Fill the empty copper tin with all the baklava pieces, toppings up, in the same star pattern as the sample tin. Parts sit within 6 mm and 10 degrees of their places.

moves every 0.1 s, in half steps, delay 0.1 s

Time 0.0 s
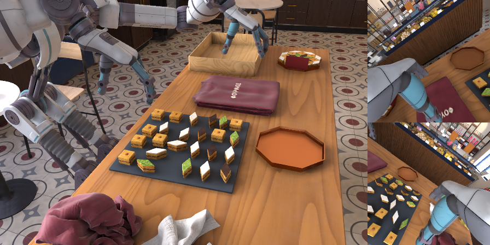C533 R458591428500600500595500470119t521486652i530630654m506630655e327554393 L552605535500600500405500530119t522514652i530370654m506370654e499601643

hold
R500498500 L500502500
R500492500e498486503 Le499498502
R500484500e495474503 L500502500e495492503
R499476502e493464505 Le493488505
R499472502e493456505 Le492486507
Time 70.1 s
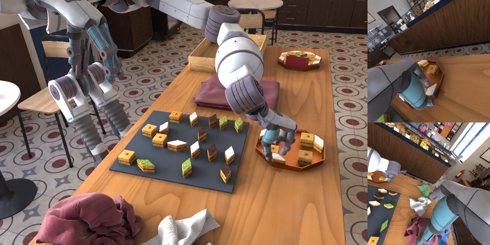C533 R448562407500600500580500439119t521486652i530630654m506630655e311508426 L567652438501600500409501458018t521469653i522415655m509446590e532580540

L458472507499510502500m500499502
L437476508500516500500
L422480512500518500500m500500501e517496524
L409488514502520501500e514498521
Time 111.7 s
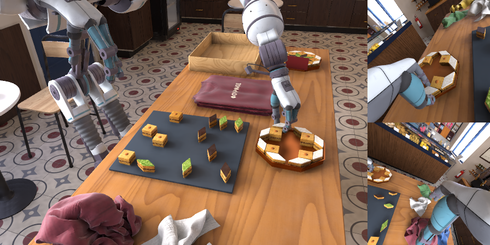C533 R448562407500600500580500439119t521486652i530630654m506630655e311508426 L582653480500600500458500591014t521467654i523420655m509446582e556553606

Lt500504500i499496500
Lt500503500i499496500m500500503
L500498500t501500500m500500506
L500494500t500499500
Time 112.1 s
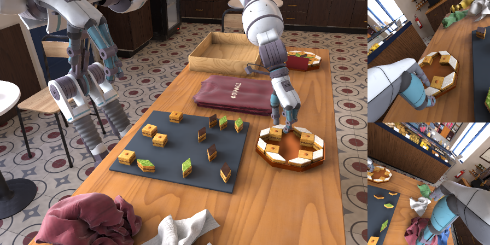C533 R448562407500600500580500439119t521486652i530630654m506630655e311508426 L582653480500600500458500591020t521471654i522415655m509446583e556553606

L500484500m500499505
L500472500t500498500i500502500m499499504
L487468494500502500500t500501499i500498499
L464476487500504500500m500500503e501484493
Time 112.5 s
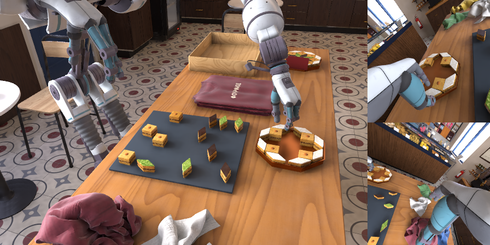C533 R448562407500600500580500439119t521486652i530630654m506630655e311508426 L582649480500600500458500591018t521469654i522415655m509445590e556551607

L436484477500508500500t500502500e500486487
L417486469500512500500i500499500m500500502e500490477
L402486463500514500500
L396490460500514500500
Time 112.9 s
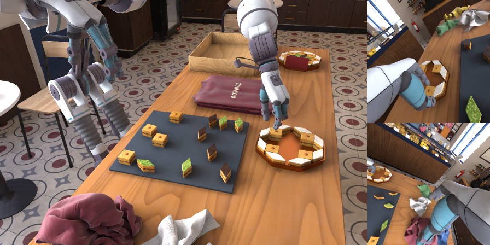C533 R448562407500600500580500439119t521486652i530630654m506630655e311507426 L568646474500600500464500593022t521471653i523413654m509446592e556548605

L393490461500514500500e499500463
L392494459502516501500e498498455
L392494459502516501500e496500451
L392498459499514502500e496506451
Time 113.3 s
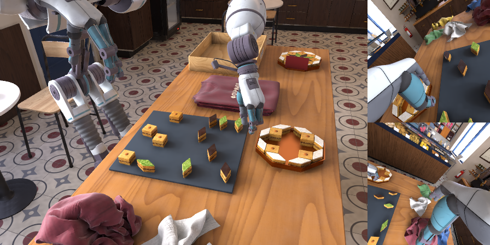C533 R448562407500600500580500439119t521486652i530630654m506630655e311507426 L546644466500600500474500597022t521471653i523413655m508445593e556549598

L392498459499514502500e494506447
L392500459500514500500e492508443
L393494458500514500500e490506438
L392498459500514500500e489508437
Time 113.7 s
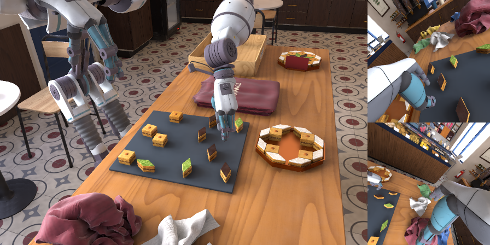C533 R448562407500600500580500439119t521486652i530630654m506630655e311507426 L524644458500600500484500599022t521471653i523413655m508445593e555550587

L390500461499516502500e486510435
L392496459499514502500e483508432
L393500461500514500500e479512430
L390502461500514500500e476512424
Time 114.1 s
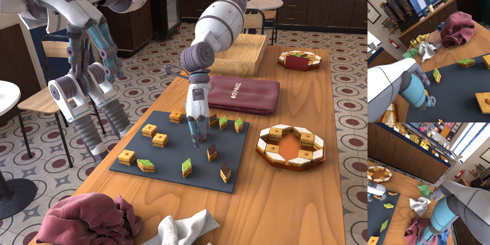C533 R448562407500600500580500439119t521486652i530630654m506630655e311507426 L502644449500600500494500600022t521471653i523413655m508445593e552551573

L392502459499514502500e472512423
L392504459499514502500e469514424
L396506460500514500500
L401510464500516500500
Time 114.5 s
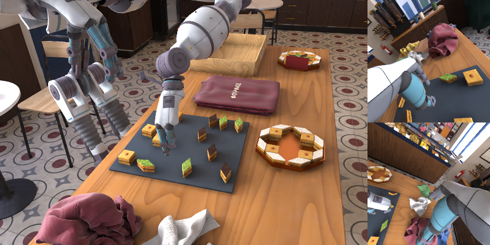C533 R448562407500600500580500439119t521486652i530630654m506630655e311507426 L480645441500600500504500600022t521471653i523413655m508445593e546554557

L420510472500514500500
L442508479499510502500e477508458
L466506488499506502500
L482504493
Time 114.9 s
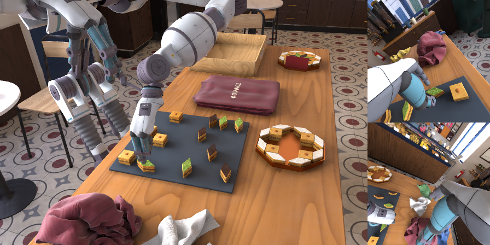C533 R448562407500600500580500439119t521486652i530630654m506630655e311507426 L465647435500600501512499599022t521471653i523413655m508445593e540557545

L493500497
L498500499
hold
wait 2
L504506498
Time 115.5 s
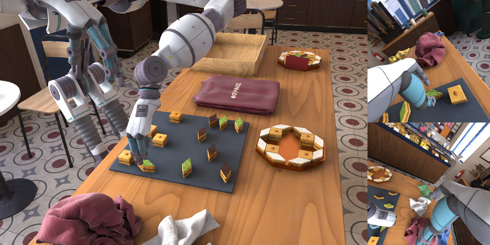C533 R448562407500600500580500439119t521486652i530630654m506630655e311508426 L464647435500600500513500599022t521471653i523413655m508445593e539557543

L507514498
L506524499
L503528500
L500530500
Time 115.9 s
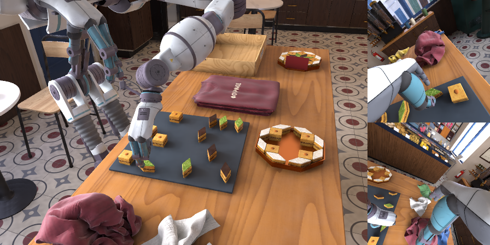C533 R448562407500600500580500439119t521486652i530630654m506630655e311508426 L465650435500600500513500599022t521471653i523413655m508445593e539559543

L500526500t500497500i500501500
L500520500t500494500i500504500
L500512500t500494500
L500506500t500495500i500504500
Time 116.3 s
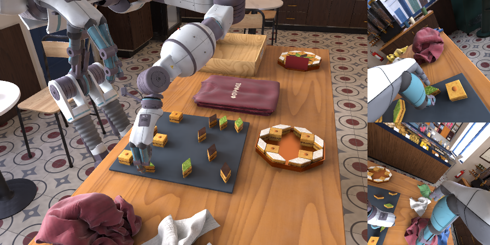C533 R448562407500600500580500439119t521486652i530630654m506630655e311508426 L465655434500600500513500599017t521467654i523415655m508445593e538563543

L500502500t500495500i500504500
Lt500495500i500504500
L500496500t500499500i500501500
L500486500t500497499i500504499m500500499e501482498
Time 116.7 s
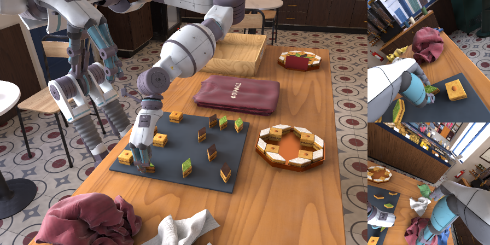C533 R448562407500600500580500439119t521486652i530630654m506630655e311508426 L465656434500600500513500599011t521463654i523417655m508445593e538564543

L500470500t501495498i501506498m500501496
L500452500
L503448502t501493498i501506499m500500496
L525456504500498500500m500500496
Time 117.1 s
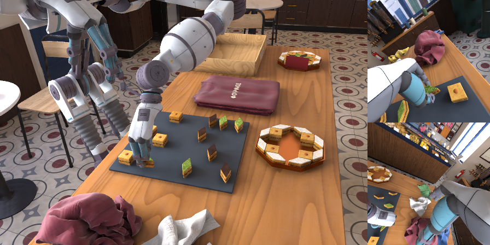C533 R448562407500600500580500439119t521486652i530630654m506630655e311508426 L465649435500600500513500599010t522463653i523419654m508446589e539560543

L549476509500494500500m500500496e517474527
L574490513500488500500t500494499m500500496e523480542
L592492517500486500500e527484552
L602492520500484500500m500500497e529488559
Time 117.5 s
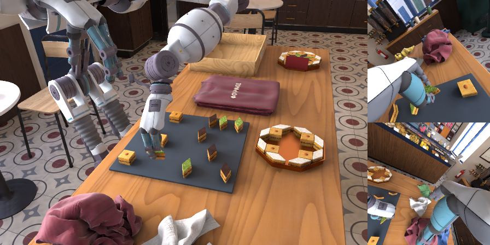C533 R448562407500600500580500439119t521486652i530630654m506630655e311508426 L473644436500600500509500600010t522463653i523418655m509446585e542554549

L606496521500484500500e528490561
L609496521501484498500m500499497e525488558
L610498519501484498500e522488556
L609502521501484498500e520492555
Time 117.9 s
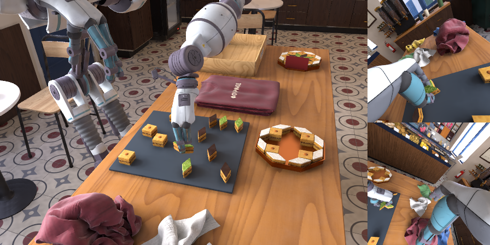C533 R448562407501600500580500439119t521486652i530630654m506630655e311508426 L497642441500600500496500600011t521463653i523418655m509445581e548552561

L609500521500484500500e517492552
L609500521500484500500e515492548
L609502521500484500500e514494547
L608504522501484498500e512496543
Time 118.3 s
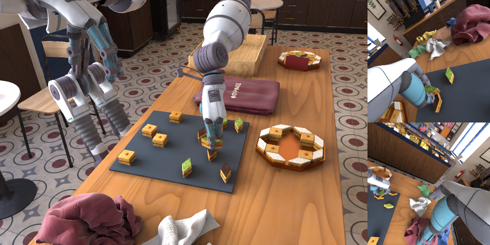C533 R448562407501600500580500439119t521486652i530630654m506630655e311508426 L520642445500600500485500599011t521463653i523418655m509445581e551550572

L609500521501484498500e510494539
L609502521501484498500e508496535
L609502521500484500500e507498533
L609502521500484500500e505500529
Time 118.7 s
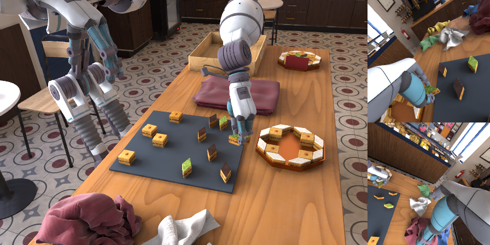C533 R448562407501600500580500439119t521486652i530630654m506630655e311508426 L542643450500600500474500596011t521463653i523418655m509445581e553550580

L609506521500484500500e504502524
L602512520501484498500e503506518
L592512517500486497500e503508512
L570510512500488497500e501508508
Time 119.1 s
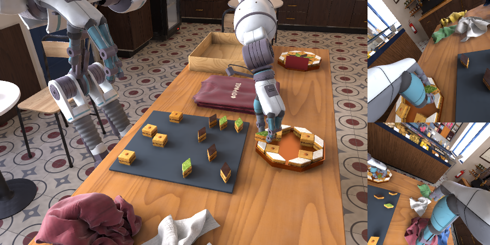C533 R448562407500600500580500439119t521486652i530630654m506630655e311508426 L563644454500600500463499593011t521463653i523418655m509445581e554550585

L548508510500490500500e501506506
L526506506500494500500e500504503
L515504504
hold
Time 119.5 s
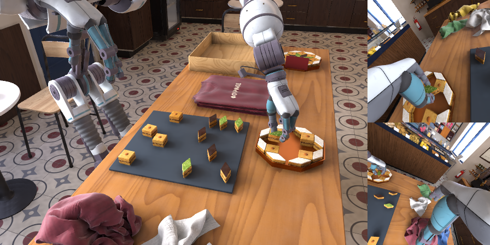C533 R448562407500600500580500439119t521486652i530630654m506630655e311508426 L572646456500600500458500591011t521463653i523418655m509445581e554551586

Lt502494499
hold
hold
hold
